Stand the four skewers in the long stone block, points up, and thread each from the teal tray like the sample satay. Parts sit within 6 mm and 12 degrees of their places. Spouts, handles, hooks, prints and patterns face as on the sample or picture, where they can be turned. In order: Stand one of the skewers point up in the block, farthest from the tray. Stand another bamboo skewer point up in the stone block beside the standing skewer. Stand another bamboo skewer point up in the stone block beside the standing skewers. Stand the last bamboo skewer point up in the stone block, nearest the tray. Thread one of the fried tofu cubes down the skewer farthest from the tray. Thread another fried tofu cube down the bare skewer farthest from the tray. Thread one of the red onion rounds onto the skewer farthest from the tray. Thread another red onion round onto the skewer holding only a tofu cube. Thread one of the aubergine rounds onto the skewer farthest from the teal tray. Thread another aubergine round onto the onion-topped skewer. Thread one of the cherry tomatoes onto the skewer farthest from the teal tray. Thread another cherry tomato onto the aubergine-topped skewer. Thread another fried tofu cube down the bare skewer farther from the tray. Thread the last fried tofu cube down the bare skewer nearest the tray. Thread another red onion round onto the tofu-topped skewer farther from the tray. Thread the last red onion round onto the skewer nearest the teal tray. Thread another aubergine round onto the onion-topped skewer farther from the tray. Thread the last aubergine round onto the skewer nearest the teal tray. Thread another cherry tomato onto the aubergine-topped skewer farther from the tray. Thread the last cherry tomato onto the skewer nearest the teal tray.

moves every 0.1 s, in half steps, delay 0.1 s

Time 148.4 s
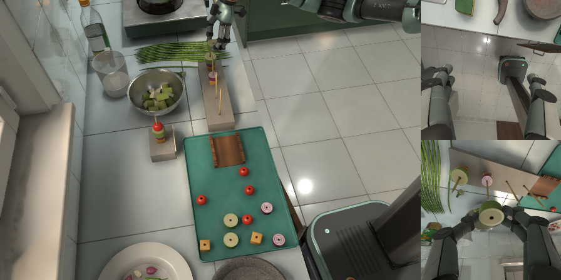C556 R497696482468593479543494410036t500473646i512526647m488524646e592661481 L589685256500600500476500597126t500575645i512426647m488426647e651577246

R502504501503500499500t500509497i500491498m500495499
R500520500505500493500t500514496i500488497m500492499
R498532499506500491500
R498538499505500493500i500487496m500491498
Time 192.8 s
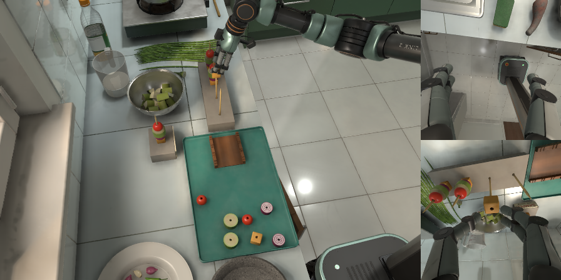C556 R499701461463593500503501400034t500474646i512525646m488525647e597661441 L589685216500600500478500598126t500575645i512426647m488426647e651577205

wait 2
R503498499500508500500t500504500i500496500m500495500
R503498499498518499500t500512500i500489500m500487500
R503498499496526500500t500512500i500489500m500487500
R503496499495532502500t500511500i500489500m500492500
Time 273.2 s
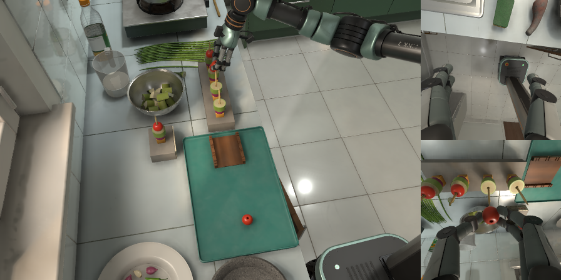C556 R499703462465593489519495402020t500479645i512518646m488516647e593659439 L589685216500600500478500598126t500575645i512426647m488426647e651577205

R503530499
R505530498
R505530498
R505532498
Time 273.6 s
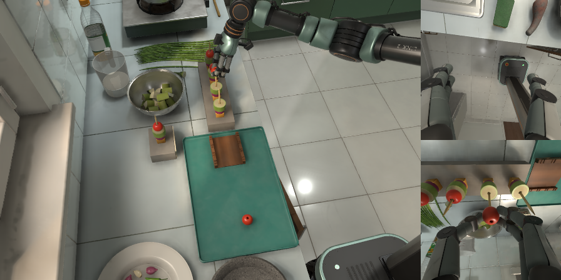C556 R499709462465593489519495402020t500480645i512517646m488516647e593661438 L589685216500600500478500598126t500575645i512426647m488426647e651577205

R503534499
R503540499
R503544499
R503542499
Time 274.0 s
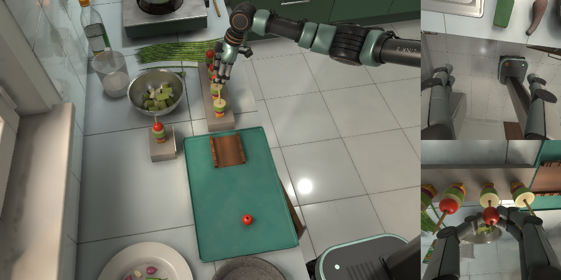C556 R499717462465593489519495402020t500480645i512517646m488516647e593663437 L589685216500600500478500598126t500575645i512426647m488426647e651577205

R502532501
R502516501
R503504499
Rt500506498i500496499
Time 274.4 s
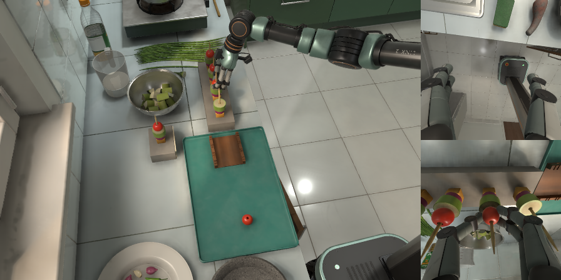C556 R499723462465593489519495402020t500480645i512517646m488516647e592665435 L589685216500600500478500598126t500575645i512426647m488426647e651577205

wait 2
R502500501t500503499i500498499m500498499
R502498501t500499500i500499500m500499500
Rt500498500i500501500m500501500
R503498499t500497500i500503500m500503500
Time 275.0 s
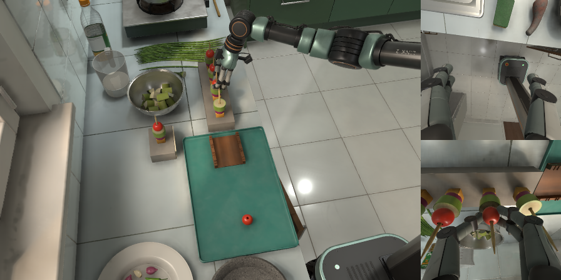C556 R499723462465593489519495402021t500479645i512518646m488516647e592664435 L589685216500600500478500598126t500575645i512426647m488426647e651577205

Rt500497500i500504500m500504500
R504494500t500494500i500508500m500509500
R514482503t500496500
R527470507
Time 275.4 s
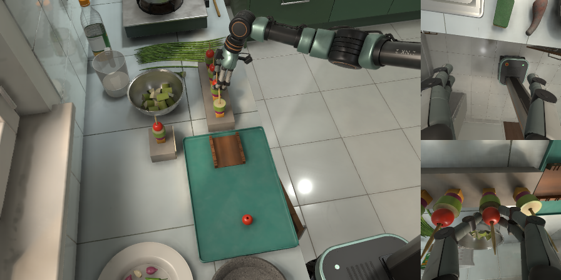C556 R500722462465593489519495402032t500474645i512523646m488522647e594665436 L589685216500600500478500598126t500575645i512426647m488426647e651577205

R549474511
R567484505
R559494476
R540502443
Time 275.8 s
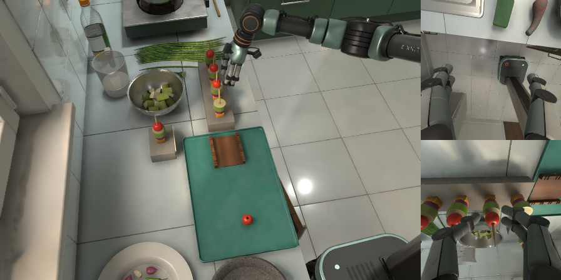C556 R510718464465593490518496402036t500473645i512526646m488526647e609661448 L589685216500600500478500598126t500575645i512426647m488426647e651577205

R524508413497498501500
R515512394
R510512390500498500500
R509512392500498500500
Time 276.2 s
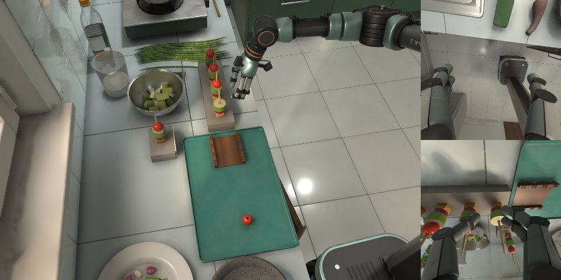C556 R515720447465593489519495402037t500473645i512526646m488526647e615660451 L589685216500600500478500598126t500575645i512426647m488426647e651577205

R509512392
R509512392498498499500
R509512392
R509512392500498500500
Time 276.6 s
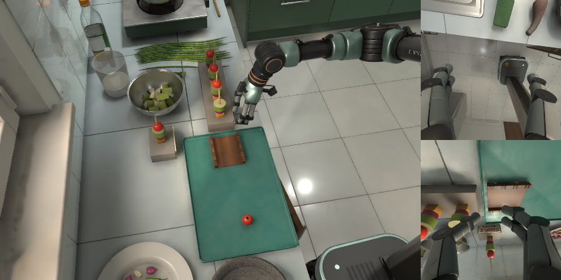C556 R516724420465593488521495402037t500473645i512526646m488526647e614675441 L589685216500600500478500598126t500575645i512426647m488426647e651577205

R509512392
R508512389499498502500
R510512390
R510512394500498500500
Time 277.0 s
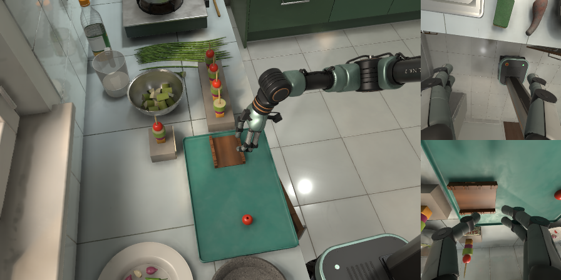C556 R518727399465593488522495402037t500473645i512526646m488526647e613688428 L589685216500600500478500598126t500575645i512426647m488426647e651577205

R509514392
R510514390500498500500
R509512392500498500500
R510512390
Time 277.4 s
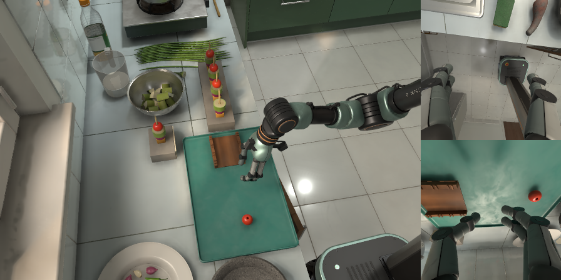C556 R520730372465593487523495403037t500473645i512526646m488526647e613703396 L589685216500600500478500598126t500575645i512426647m488426647e651577205

R510520394500498500500
R507526402
R506534427
R505538461499498502500
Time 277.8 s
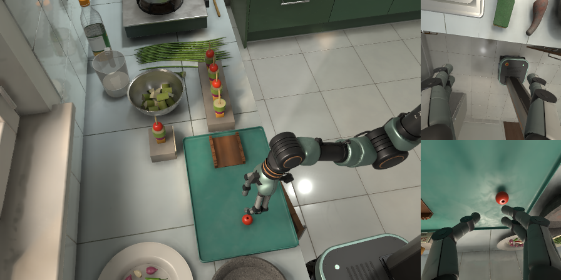C556 R521735350465593487524495403037t500473645i512526646m488526647e616705373 L589685216500600500478500598126t500575645i512426647m488426647e651577205

R504528484
hold
R501498503498500499500
hold
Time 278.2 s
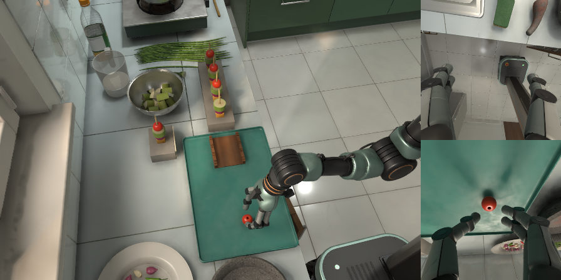C556 R521740346465593486525495403037t500473645i512526646m488526647e617705371 L589685216500600500478500598126t500575645i512426647m488426647e651577205

R501498503
hold
hold
hold
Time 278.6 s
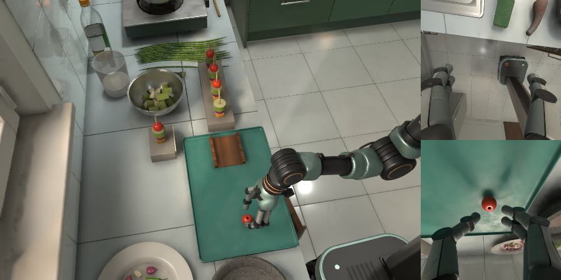C556 R521740346465593486525495403037t500473645i512526646m488526647e617705372 L589685216500600500478500598126t500575645i512426647m488426647e651577205

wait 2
R501514503
R501532503
R501538503
R501534503
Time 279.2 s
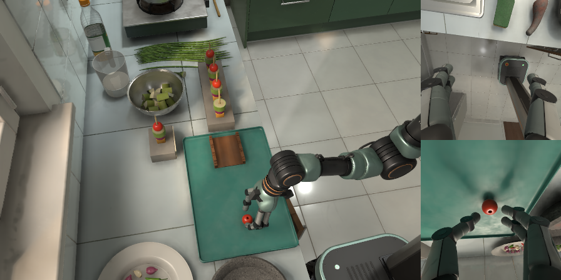C556 R521745346465593486525495403037t500473645i512526646m488526647e618705372 L589685216500600500478500598126t500575645i512426647m488426647e651577205

R501520503
hold
hold
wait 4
R500498504
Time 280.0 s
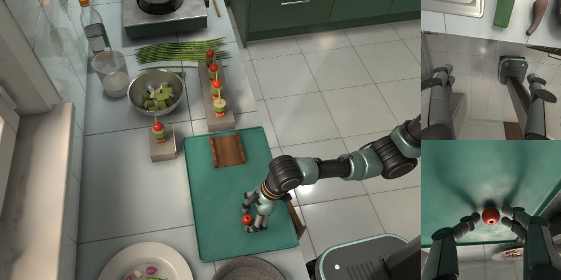C556 R521748346465593486525495403037t500473645i512526646m488526647e618705372 L589685216500600500478500598126t500575645i512426647m488426647e651577205

hold
hold
hold
Rt500504501i500496501m500494500
hold
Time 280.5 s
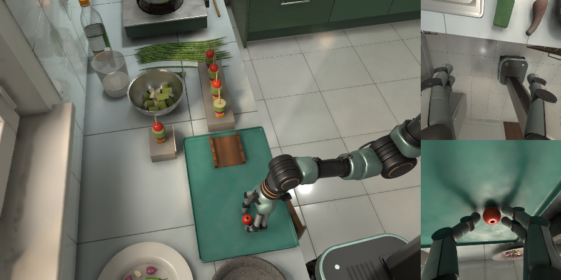C556 R521748347465593486525495403036t500473645i512526646m488526647e618705373 L589685216500600500478500598126t500575645i512426647m488426647e651577205

Rt500504500i500496500
Rt500506500i500494500m500494500
Rt500506500i500494500m500494500
R501496503t500505500i500495500m500494500
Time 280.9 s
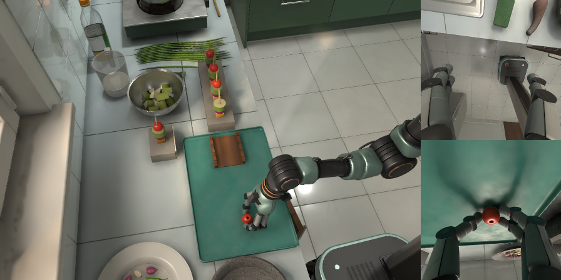C556 R521748347465593486525495403024t500479646i512520647m488519647e618705373 L589685216500600500478500598126t500575645i512426647m488426647e651577205

R501476503t500502499i500499499m500498499
R499454508t500505498i500497498m500496498
R495436528t500508497i500495498m500495498
R491428555500498500500m500495498
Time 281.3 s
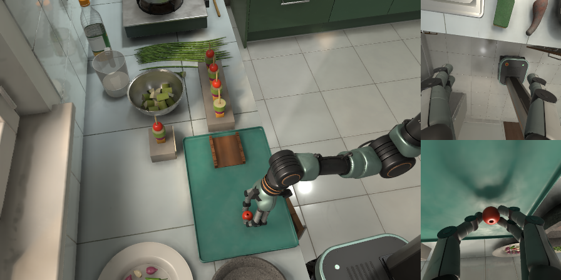C556 R520740349465593486525495403022t500480646i512519646m488517647e616705375 L589685216500600500478500598126t500575645i512426647m488426647e651577205

R487432576500496500500
R485442587500494500500i500494499
R482444594500494500500
R482444592500494500500
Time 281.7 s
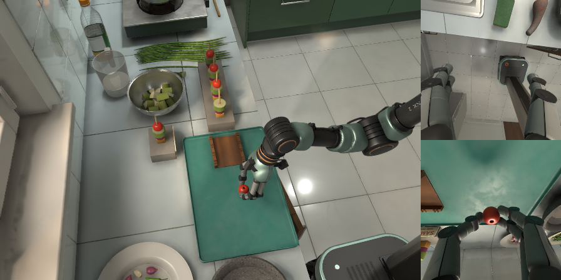C556 R517728364465593485528495404021t500480645i512519647m488517646e610703389 L589685216500600500478500598126t500575645i512426647m488426647e651577205

R484444593500494500500
R485444591500494500500
R484444593500494500500
R482444592500494500500
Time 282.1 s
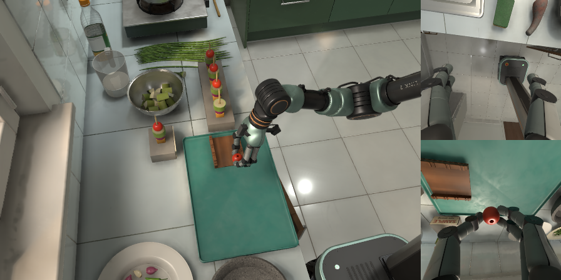C556 R513716384466593484532495405020t500480645i512519647m488517646e604694412 L589685216500600500478500598126t500575645i512426647m488426647e651577205

R483448590500494500500
R485450591500494500500
R484454595500494500500
R483460597500494500500
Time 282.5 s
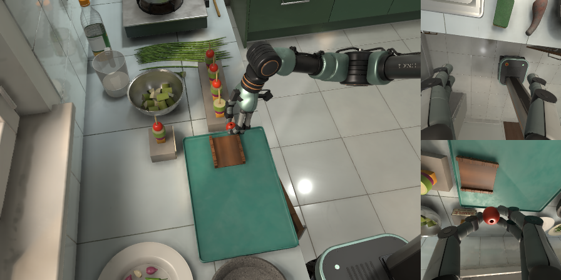C556 R509705405467593482537495407020t500480645i512519647m488517646e602679430 L589685216500600500478500598126t500575645i512426647m488426647e651577205

R481470600499494502500
R483480601499494502500
R483490601502494501500
R482494598502494501500
